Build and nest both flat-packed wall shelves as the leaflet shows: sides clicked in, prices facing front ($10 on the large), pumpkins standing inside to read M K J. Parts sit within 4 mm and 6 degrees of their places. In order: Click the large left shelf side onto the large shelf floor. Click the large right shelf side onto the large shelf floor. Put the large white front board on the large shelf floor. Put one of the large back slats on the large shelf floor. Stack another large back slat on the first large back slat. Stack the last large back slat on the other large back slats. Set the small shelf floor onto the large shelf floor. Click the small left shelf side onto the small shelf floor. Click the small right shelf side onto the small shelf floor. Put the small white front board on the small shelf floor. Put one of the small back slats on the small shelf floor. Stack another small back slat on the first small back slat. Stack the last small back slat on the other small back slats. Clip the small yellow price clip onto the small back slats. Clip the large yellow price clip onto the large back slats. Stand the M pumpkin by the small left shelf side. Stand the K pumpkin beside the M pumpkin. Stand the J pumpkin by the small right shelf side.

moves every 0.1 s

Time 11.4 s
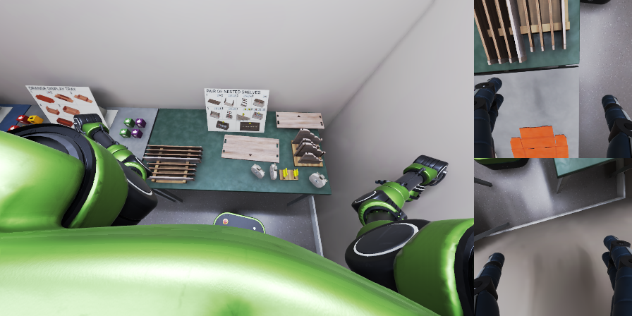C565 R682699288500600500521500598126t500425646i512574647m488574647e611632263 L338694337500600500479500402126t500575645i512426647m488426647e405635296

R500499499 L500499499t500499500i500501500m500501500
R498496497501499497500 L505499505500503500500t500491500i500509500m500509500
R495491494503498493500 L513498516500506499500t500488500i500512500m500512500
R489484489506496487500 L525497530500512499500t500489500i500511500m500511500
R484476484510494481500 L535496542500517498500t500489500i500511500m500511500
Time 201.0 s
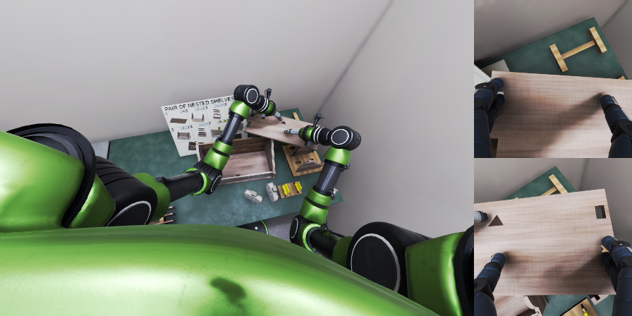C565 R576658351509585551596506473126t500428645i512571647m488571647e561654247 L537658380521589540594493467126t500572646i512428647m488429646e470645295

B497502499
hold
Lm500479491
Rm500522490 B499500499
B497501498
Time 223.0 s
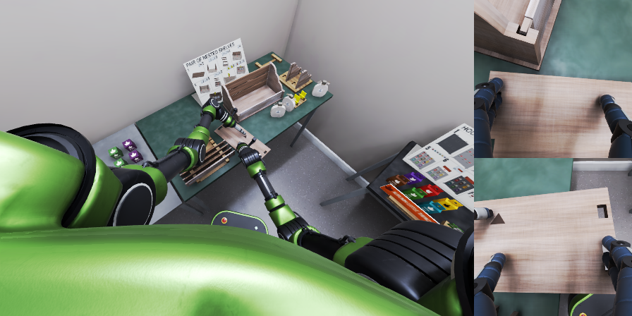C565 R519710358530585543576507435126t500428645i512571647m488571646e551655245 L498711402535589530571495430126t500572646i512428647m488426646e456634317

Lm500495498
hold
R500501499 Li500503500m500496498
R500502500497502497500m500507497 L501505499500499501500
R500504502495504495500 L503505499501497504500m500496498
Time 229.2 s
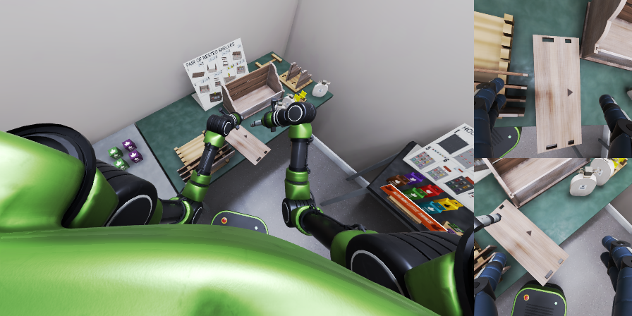C565 R537654364502588548600495505126t500428646i512571647m488571647e555650264 L493673373494592539576479561125t500572646i512429647m488429647e452655265

R506504504496498498500 L501511493
L501506496
R501500500
hold
hold
L500499499
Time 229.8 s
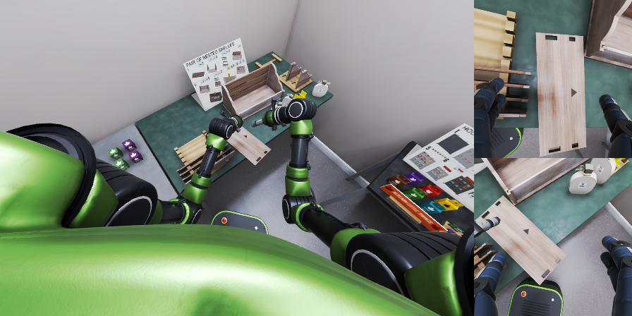C565 R538654365503589546600494506126t500428646i512571647m488571647e556649267 L494676372492592539576481562125t500572646i512429647m488429647e452655264

B501499502
B506495508
B512489517
B519483526
B525478534
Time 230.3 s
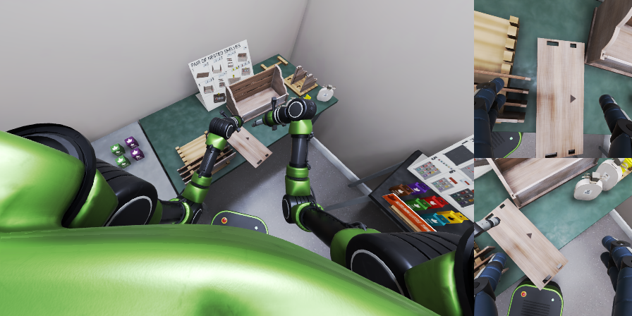C565 R538654366503589546600493506126t500428646i512571647m488571647e556649266 L494676372492592539576481562125t500572646i512429647m488429647e452655265

B532474542
B537470549
B542466556
B546463562
B549460567
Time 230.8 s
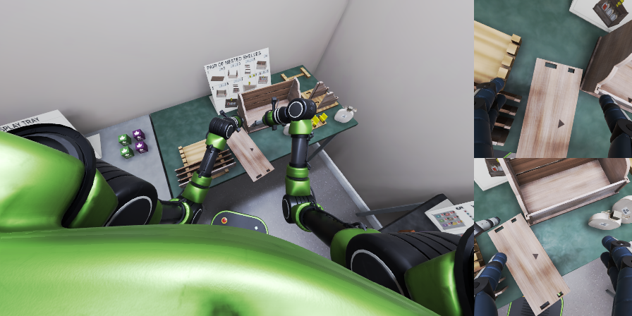C565 R538654365503589546600494506126t500428646i512571647m488571647e554649264 L494676372492592539576481562125t500572646i512429647m488429647e450655264

B552458570
B555456573
B556455574
B556455575
B556456574
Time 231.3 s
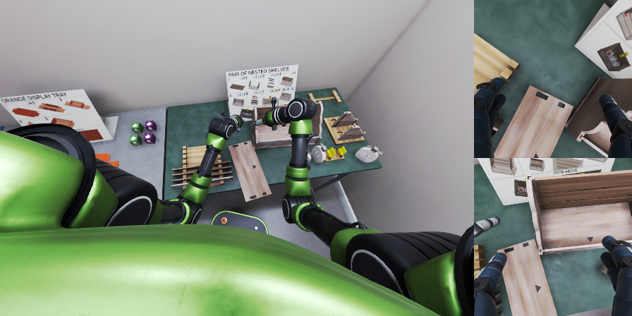C565 R538654365503589546600494506126t500428646i512571647m488571647e553649264 L493676372492592539577481562125t500572646i512429647m488429647e449655263

B555457573
B552459570
B549461566
B545464560
B541467554
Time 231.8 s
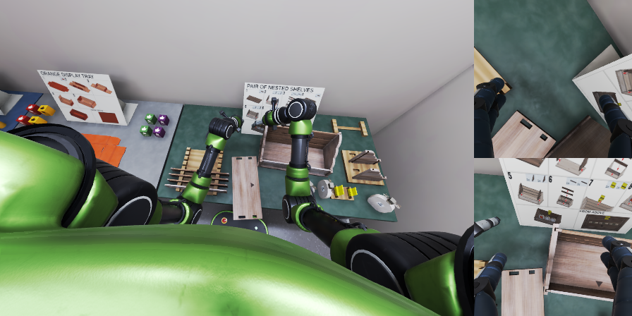C565 R537655365503589546600494506126t500428646i512571647m488571647e553649264 L493676371492592539577481562125t500572646i512429647m488429647e450655263

B535470548
B530475541
B523480532
B517485523
B511490515
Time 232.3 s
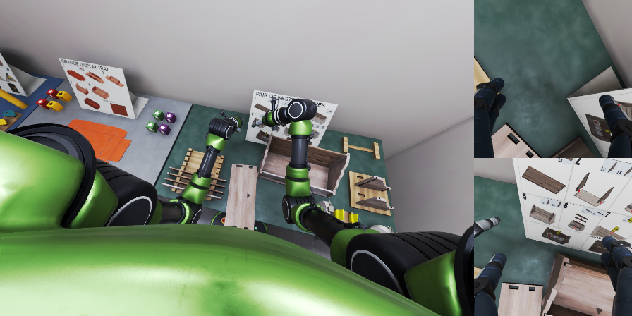C565 R537655364503589546600494506126t500428646i512571647m488571647e554649265 L493676371492592539577481562125t500572646i512429647m488429647e451655263

B505496507
B498496507
B492490514
B488481525
B483474535
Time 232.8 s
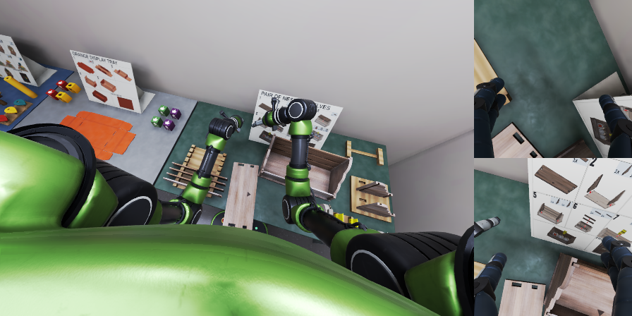C565 R538654364503589546600493506126t500428646i512571647m488571647e557649266 L494676371492592538576481562125t500572646i512429647m488429647e453655265

B479467545
B476460554
B473454562
B470449568
B468446574
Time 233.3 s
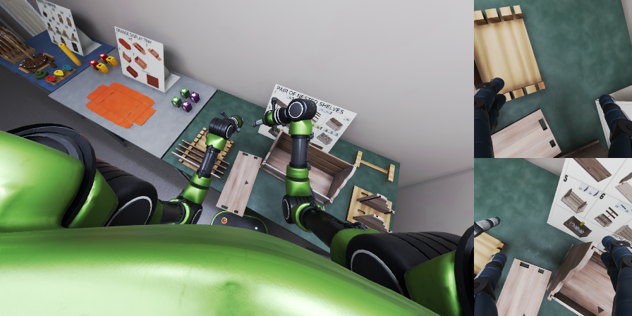C565 R538654365503589546600493506126t500428646i512571647m488571647e555649267 L494676371492592539576481562125t500572646i512429647m488429647e451655267

B467443578
B466440580
B465439581
B465440581
B466441580
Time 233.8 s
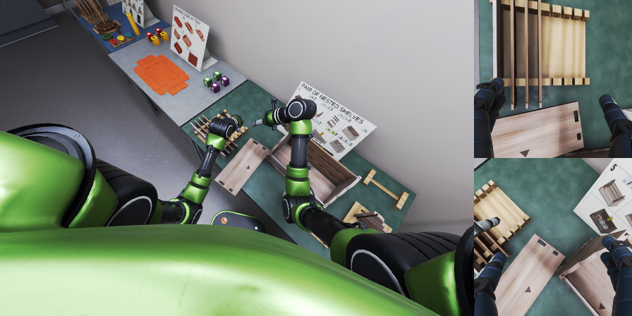C565 R538654365503589546600494506126t500428646i512571647m488571647e554649269 L494676372492592539577481562125t500572646i512429647m488429647e451655269

B467443576
B469447572
B472452566
B475457559
B477463550
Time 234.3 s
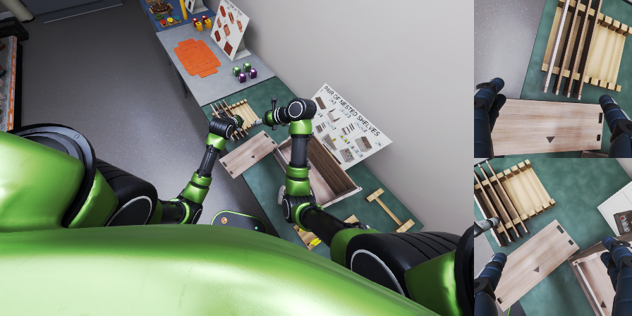C565 R538654366503589546600494506126t500428646i512571647m488571647e554649269 L494676372492592539577481562125t500572646i512429647m488429647e451655268

B481470541
B486478531
B490485521
B495493510
hold
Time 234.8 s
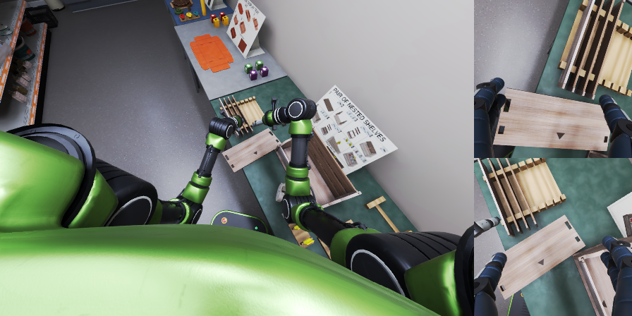C565 R538654366503589546600494506126t500428646i512571647m488571647e555649268 L493676372492592539577481562125t500572646i512429647m488429647e451655265

hold
hold
hold
hold
hold
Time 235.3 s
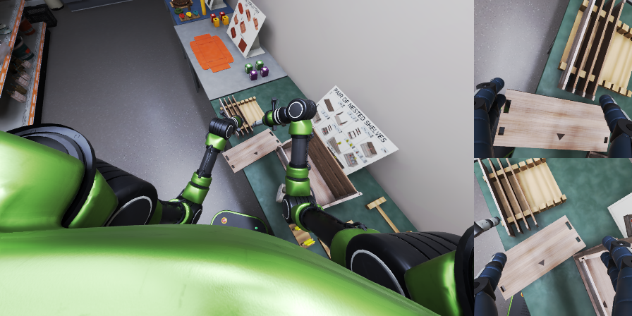C565 R538654365503589546600494506126t500428646i512571647m488571647e556649267 L494676372492592539576481562125t500572646i512429647m488429647e452655264

hold
hold
R500503502500499501500 L499501494500498497500
R501506504 L499502488500497493500
R502510507501498502500 L499503481500495490500
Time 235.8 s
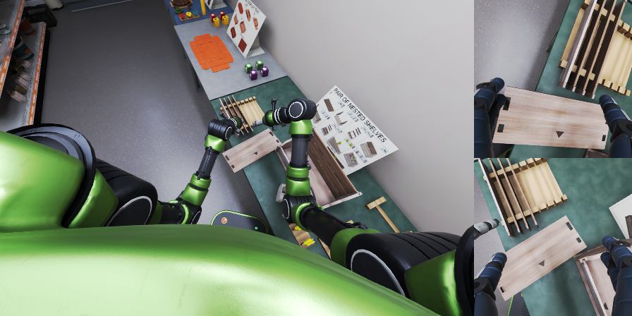C565 R538656366502589546600494507126t500428646i512571647m488571647e556649267 L494676369495592538574478563125t500572646i512429647m488429647e451655262

R503512509501498503500 L499504477500494488500
R504515511501497504500 L499504474501494488500
R504518513500496504500 L501505473501494488500
R504522515500494503500 L503507473500495490500
R505526517500493503500 L506509473500497493500
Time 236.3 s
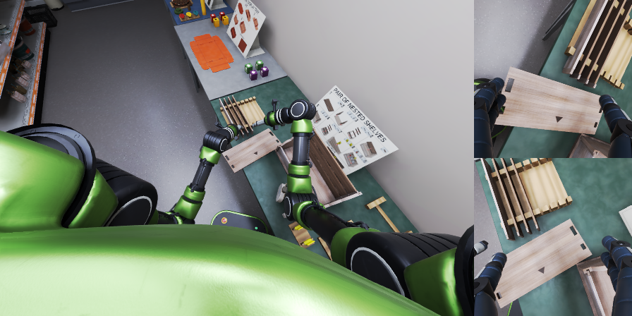C565 R539663371495589546599499513126t500428646i512571647m488571647e557649269 L494679360506592539565467569125t500572646i512429647m488429647e446655251

R505530518501491502500 L508512474
R505534519501489502500 L511516476499501501500
R504538518501487501500 L514520478499504506500
R504540517500486501500 L517524481500506510500
R502541515500485501500 L519526482501509515500
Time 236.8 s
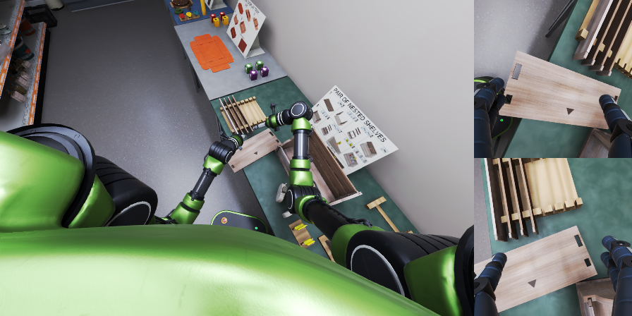C565 R541678379486588545596501529126t500428646i512571647m488571647e559646274 L499686351503592538569471566125t500572646i512429647m488429647e442655245

R501541512500484502500 L520527484501510518500
R499538509501484503500 L520525486502511519500
R498536505501484503500 L519523488502511519500
R497533502501485503500 L518522489503511518500
R497532500501487503500 L515522491503510516500
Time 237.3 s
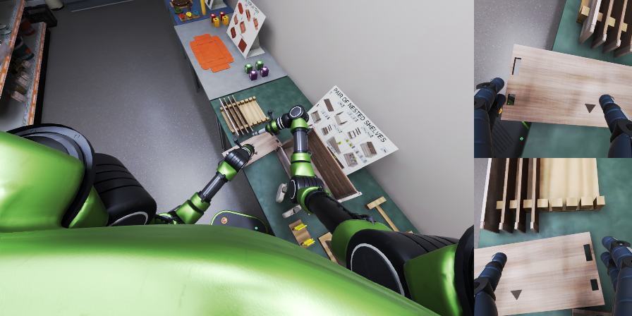C565 R540693382473587541587504549126t500428646i512571647m488571647e561642281 L506696346485589542583489554125t500572646i512429647m488429647e442655249

R498530499 L510524494502507511500
R499528499 L505524497
R500522498 L502521498
R500515498 L500515499
R500508499 L499509499
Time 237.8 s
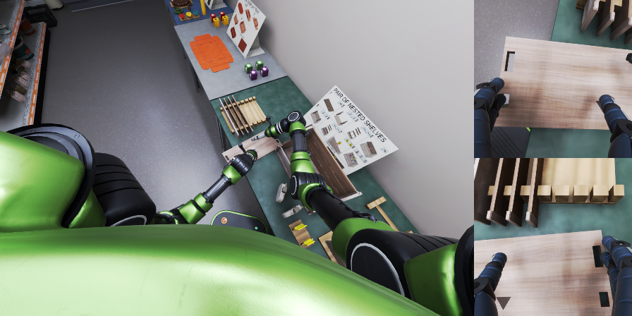C565 R539703382469586540584505553126t500428646i512571647m488571647e562640285 L508705345480588544586494550125t500572646i512429647m488429647e443655251

hold
hold
L500500499
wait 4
R499498499
hold
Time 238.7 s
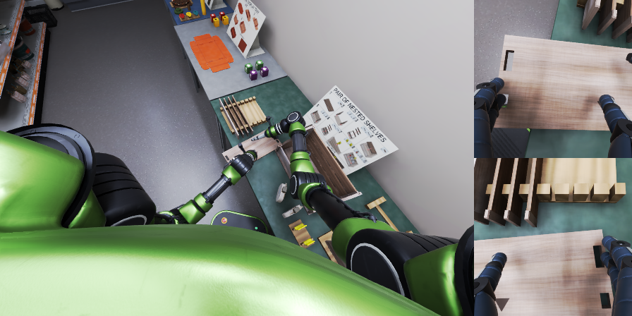C565 R539703382470587540584505553126t500428646i512571647m488571647e562640285 L508705345480588544586494550125t500572646i512429647m488429647e443655251

hold
hold
R499508499501498501500 L500505499499501499500
R499516499502498501500 L501510498498501498500
R499518499502498501500 L501513499
R499516499 L501512499
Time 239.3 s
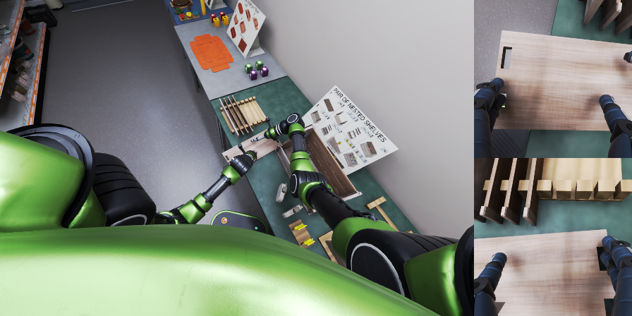C565 R539707382468586540583505555126t500428646i512571647m488571647e562639286 L509708345482589543586494550125t500572646i512429647m488429647e443655251

R499512498 L501510499499500500500
R499511498 L500510499
R501509499 L498509498
R503508501 L496508497500500499500m500503501
R504507501
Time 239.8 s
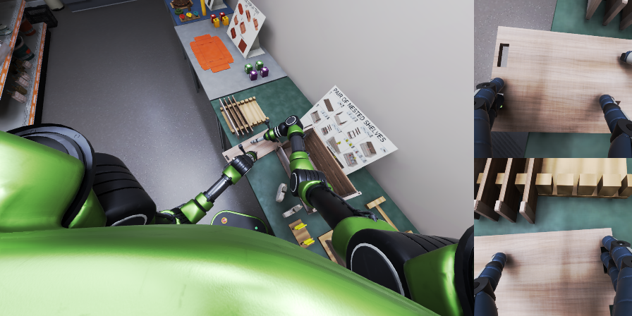C565 R539710383469585542583503555126t500428646i512571647m488571647e563638288 L509710346481589542587495550126t500572646i512429647m488428646e444655253

L496508497m500502501
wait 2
Rm500505499
Rm500505498 Lm500499500
Rm500506498 Li500500499
Rm500507498 Lm500498500
R501503500m500507498 L498503499
R500500500m500508498 L498500500
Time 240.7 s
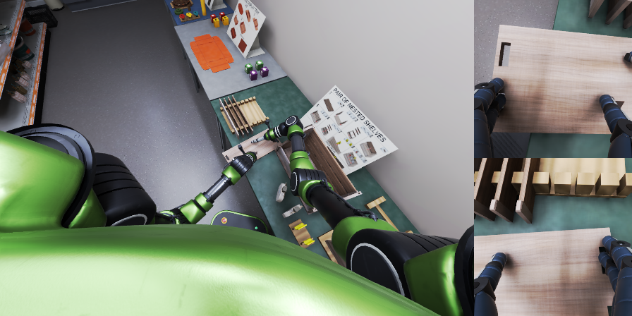C565 R540710384469585542583503555124t500428646i512571647m488568648e563638288 L508711346481589541587496550125t500572646i512429646m488431647e444655252

R500496501m500508497 L497496500m500497499
R500492502m500509497 L497493501
R500487502 L497488501m500495499
R499481502m500508497 L497483501m500494498
R498482501m500508497 L497483500m500492498
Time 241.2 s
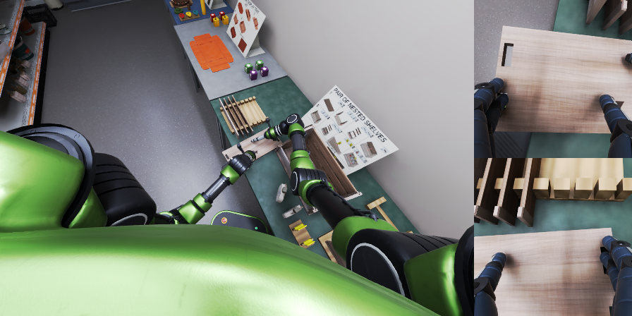C565 R539708383468586540583505555125t500428646i512571647m488570647e562638287 L507708345482589542587494550123t500572646i512429646m488433648e442655250

Lm500491497
Rm500509497
Lm500490496
R501498500m500509496 Lm500489496
L500499499m500488495
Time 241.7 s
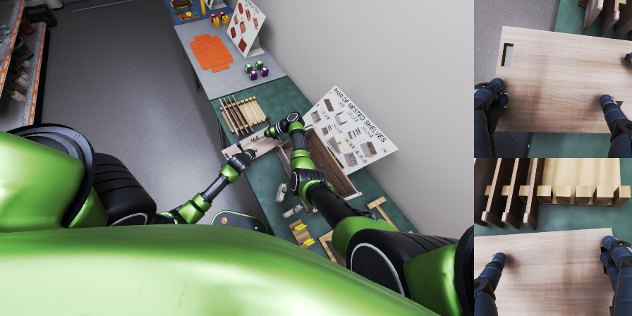C565 R539705384467585540583506555125t500428646i512571647m488570647e562638287 L507705346483589542587493550124t500572646i512429646m488433648e442655250

R501496500 L500497499m500488495
R503486501501501499500m500510496 L500487501500501501500m500488495
R505474502501502499500 L501475503500502501500m500487495
R508460504501503499500 L502461506500503501500m500487495
R510451504500504500500m500511496 L502452508499504501500m500487494
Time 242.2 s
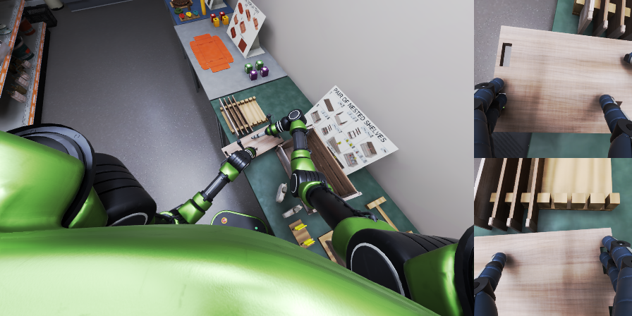C565 R540699384468585541584506554125t500428646i512571647m488569647e563639286 L507699347483589543587493548124t500572646i512429646m488431648e443655251

R511445504500505500500 L502446509499505500500m500487494
R512443503500506500500 L502444509499506500500m500486494
R513442501501507499500m500512495 L502443509500508501500
R515444497501510499500 L502445507500510501500m500485494
R519458484501515499500m500513495 L500459502500515501500
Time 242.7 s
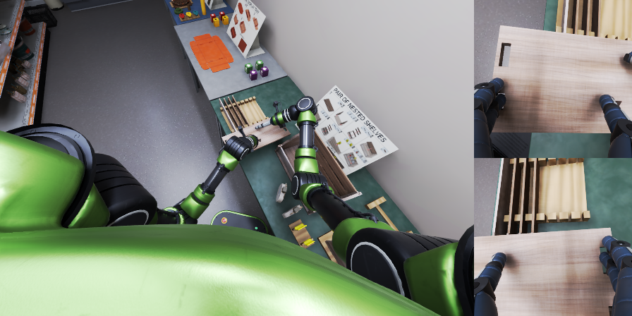C565 R544677385472585544589506546125t500428646i512571647m488569647e564640284 L509677351487589544592493540125t500572646i512429646m488431647e448655255

R523474470500520499500 L499475496499520501500
R526486458500525499500 L498486493499525501500m500485494
R526488452500527499500m500514494 L498488493500528501500
R526484449501529499500 L500484494500529501500m500485494
R526481448501529500500m500515494 L503482495500530501500m500485494
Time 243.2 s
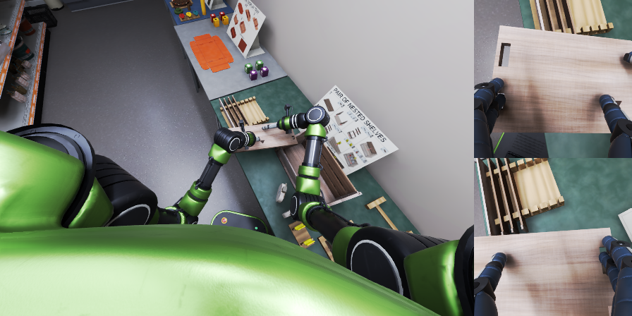C565 R554670371488586550599506515125t500428646i512571647m488569647e563650265 L509670350502589546599494508125t500572646i512429646m488430647e448655256

R525483444501530500500 L507483494500530501500m500484493
R525487441500530499500m500516493 L510487491500530501500
R525487439500529499500m500516493 L514487489500529501500
R524483441500527499500m500516493 L516484489500527501500
R522479449500523499500m500517493 L517480491500523501500
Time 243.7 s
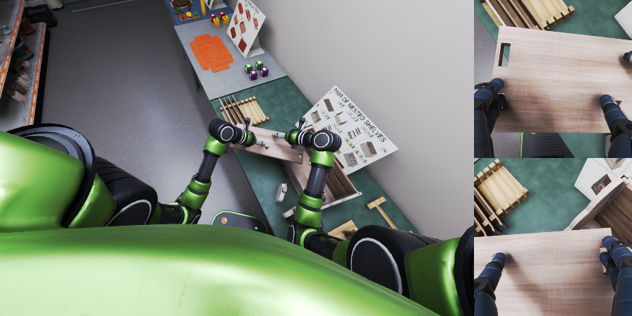C565 R564664349508586551597507475125t500428646i512571647m488569647e558655240 L514664347519589542595494468125t500572646i512429646m488430647e451655261

R518478460500518499500 L515478493500518501500m500483493
R513483475500512499500 L510483496500512501500
Rm500517492 L505489499m500482492
R504495494m500517492
Lm500481491
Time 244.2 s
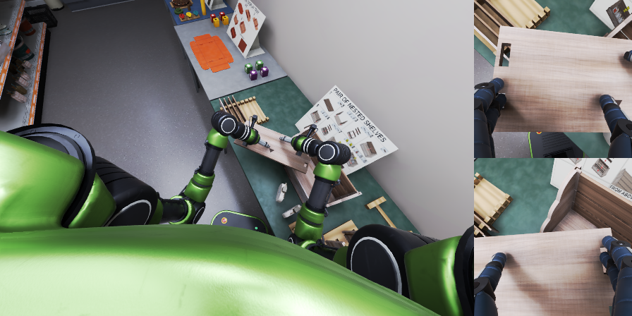C565 R568658339516586549591507459125t500428646i512571647m488570647e556655232 L519658345526589538588494453124t500572646i512429646m488431648e454655267

Rm500518492
hold
Lm500480491
B501501498
Rm500519491 B501502495
Lm500480490 B502503493
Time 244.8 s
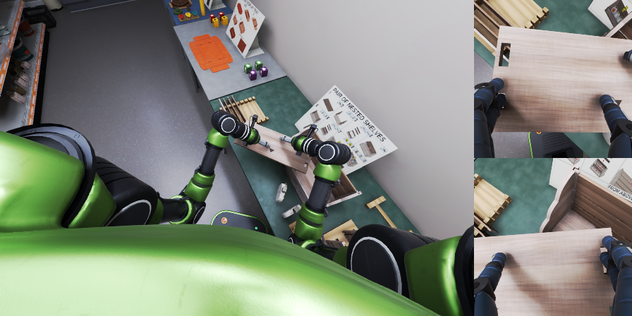C565 R568658339516586549591507459125t500428646i512571647m488570647e556655232 L519658345526589537588494452125t500572646i512429646m488431647e454655268

Lm500479490 B502503491
B503504489
L498499500500499501500 B503505487
B504506485
Rm500520491 L497499500m500478490 B504506484
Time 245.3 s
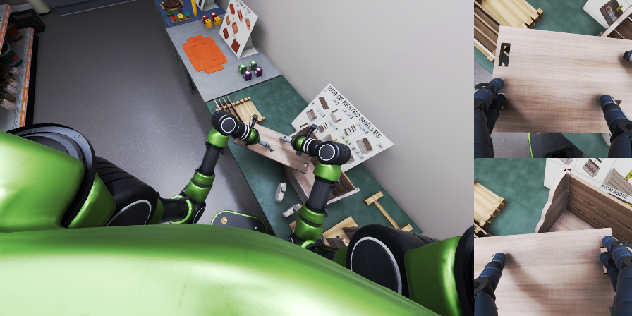C565 R568658339516586549591507458125t500428646i512571647m488570647e556655232 L519658345526589537588494453125t500572646i512429646m488430647e454655268

B504507483
B504507483
Rm500520490 Lm500478489 B504507483
B504506483
B504506483
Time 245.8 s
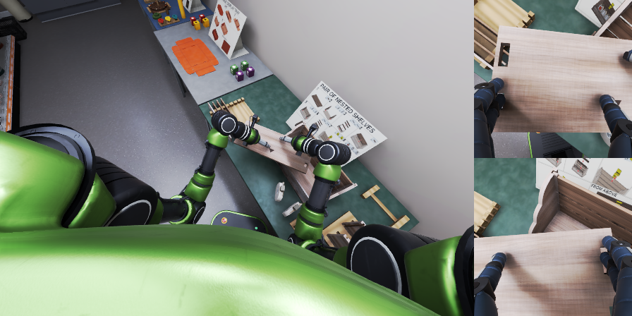C565 R568658339516586549591507458125t500428646i512571647m488570647e556655232 L519658345526589537588494453125t500572646i512429646m488430647e454655268

Rm500521490 B504506484
B504506486
B504505487
Lm500477488 B503504489
Rm500522490 B502504491
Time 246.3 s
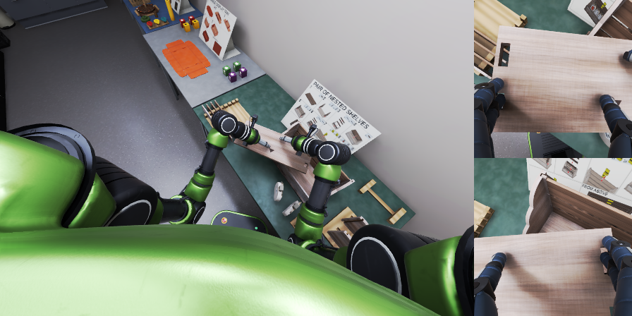C565 R568658339516586549591507458125t500428646i512571647m488570647e556655232 L519658345526589537588494453125t500572646i512429646m488430647e455655267

B501503493
B501502495
Lm500476488
B502502494
Lm500475488 B504506483
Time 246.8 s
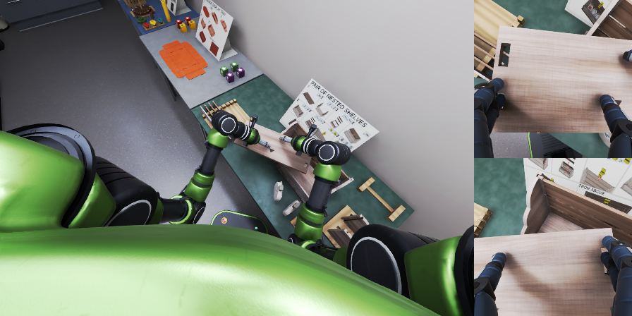C565 R568658339516586549591507458126t500428646i512571647m488571647e556656232 L519658345526589537588494453125t500572646i512429646m488430647e454655268

B508512469
B512517456
B515521444
Rm500523489 B517525435
B519527429
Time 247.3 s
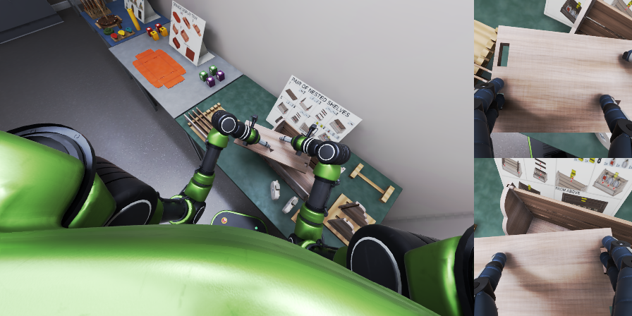C565 R568658339516586549591507458125t500428646i512571647m488570647e556655232 L519658345526589537588494453125t500572646i512429646m488429647e454655268

B520528425
B521528424
Rm500523488 B520527427
B518525432
B516523439
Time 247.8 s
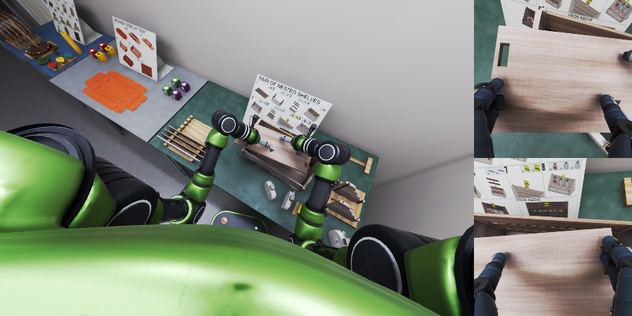C565 R568658339516586549591507458125t500428646i512571647m488570647e557655232 L520658345527589537588493453125t500572646i512429646m488429647e455655267

Lm500476487 B513519449
Rm500524488 B510514462
B506509476
hold
hold
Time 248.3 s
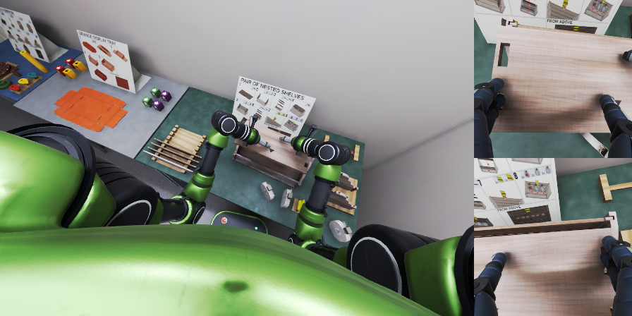C565 R568658338516586549591507458125t500428646i512571647m488570647e556655231 L520658344527589537588494453125t500572646i512429646m488430646e455655267

hold
R500499499500500500500 L500499499500500500500 B500500499
Rm500524488 Lm500475488
Lm500475488
R501499499m500522488 Li500500501
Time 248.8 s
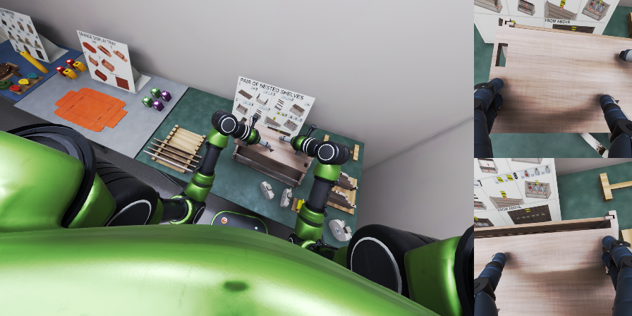C565 R567658339515586549590508458126t500428646i512571647m488572646e556655232 L520658345527589537588493452126t500572646i512429646m488426646e454655268

Lm500478489
L498499499i500501501m500479489
R505503498m500521489 L500503500m500479488
R508509500m500520490 L504510502m500479488
R510516501 L506516504m500479488
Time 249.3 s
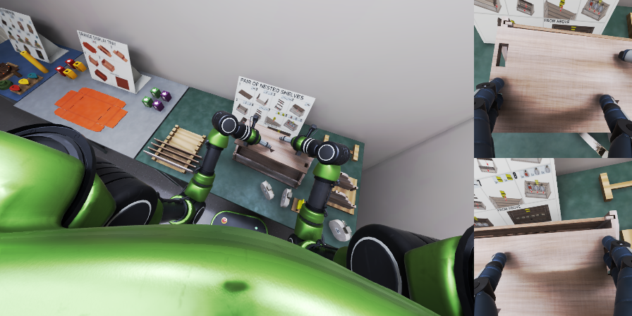C565 R568659339515586549590508458126t500428646i512571647m488574645e556655232 L521659345528589537587492452126t500572646i512429647m488427647e454655268

R511520502500501499500m500519491 L507521505501500501500m500480488
R510526502m500518491 L506526505m500480489
R507533502m500517492 L503533505
R505539502m500516492 L501538505m500480490
R503542503 L500541505
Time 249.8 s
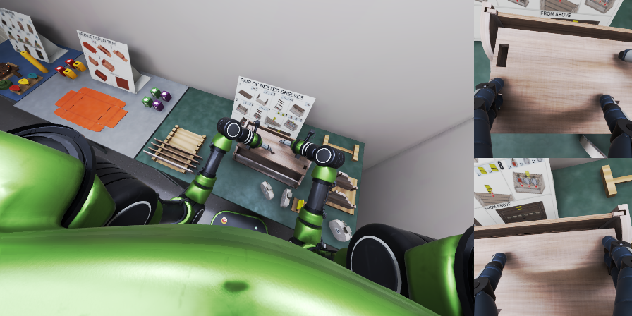C565 R571671341515586549590509457126t500428646i512571647m488574646e555655229 L524671347528589537587493452126t500572646i512429647m488427646e453655265

R503542503m500515493 L500542505i500501500m500481491
R503541503m500514493 L500542504m500482491
R503537502 L500537504
R502531501m500514493 L499531502m500484491
R502527500m500513494 L499527501m500485492
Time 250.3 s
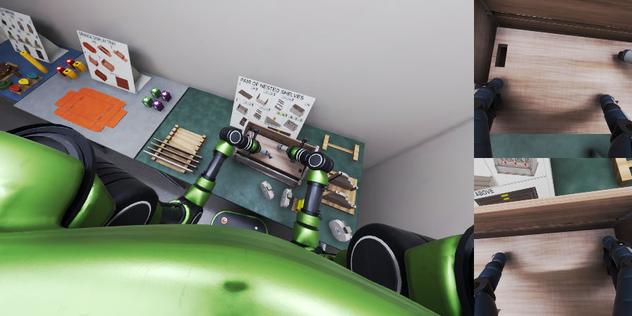C565 R572687343515586549590508457126t500428646i512571647m488574646e554655226 L525686349528589537587493452126t500572646i512428646m488426645e452655263

R501524499 L498525500
R501525499m500512494 L498526500i500502500m500486493
R500526498 L498527500m500486494
R500528498 L498528500m500487494
R500528498m500511495 L498528500i500501501m500488495
